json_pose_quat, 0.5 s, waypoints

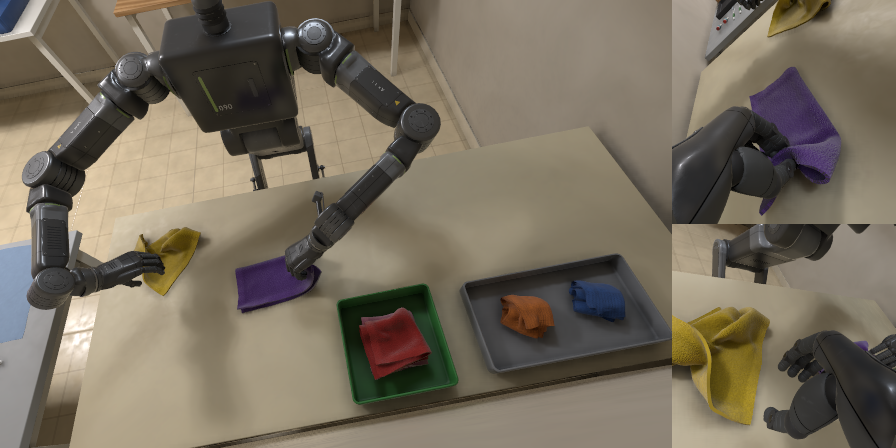R 415 -340 107, -6 5 -100, -66 75 8, 46, tips 15 16 124, 21 77 125, 4 78 125, -13 78 122, -28 80 109. L 442 89 58, 0 1 -100, -13 99 1, 1, tips 17 -45 121, 21 -62 126, 3 -60 125, -12 -55 122, -28 -57 110. Base. Camera 824 210 910, -50 -2 -87, 14 99 -10
{"right": {"position": [0.415, -0.340, 0.107], "rotation": [0.017, 0.353, -0.935, -0.034], "gripper": 0.046, "thumb": [0.015, 0.016, 0.124], "index": [0.021, 0.077, 0.125], "middle": [0.004, 0.078, 0.125], "ring": [-0.013, 0.078, 0.122], "little": [-0.028, 0.080, 0.109]}, "left": {"position": [0.442, 0.089, 0.058], "rotation": [0.000, 0.068, -0.998, -0.004], "gripper": 0.001, "thumb": [0.017, -0.045, 0.121], "index": [0.021, -0.062, 0.126], "middle": [0.003, -0.060, 0.125], "ring": [-0.012, -0.055, 0.122], "little": [-0.028, -0.057, 0.110]}, "base": [0.000, 0.000, 0.000]}

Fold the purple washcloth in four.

{"right": {"position": [0.415, -0.341, 0.106], "gripper": 0.047, "thumb": [0.015, 0.017, 0.124], "index": [0.021, 0.076, 0.125]}, "left": {"position": [0.448, 0.058, 0.088], "rotation": [0.004, 0.063, -0.996, -0.061], "gripper": 0.000, "thumb": [0.019, -0.066, 0.110], "index": [0.020, -0.042, 0.119], "middle": [0.004, -0.051, 0.121], "ring": [-0.012, -0.053, 0.122], "little": [-0.028, -0.056, 0.110]}}
